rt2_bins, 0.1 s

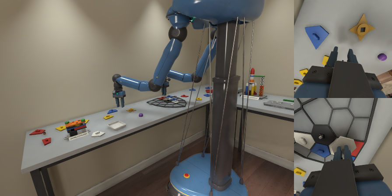R 507 -14 67, 0 -1 -100, 94 34 0, 12. L 494 471 67, 0 0 -100, -83 -55 0, 34. Base. Camera -644 957 445, 80 -53 -26, -57 -82 -8

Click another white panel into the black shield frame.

0 125 140 127 127 128 142 255 125 149 128 127 128 102 164 128 128 128
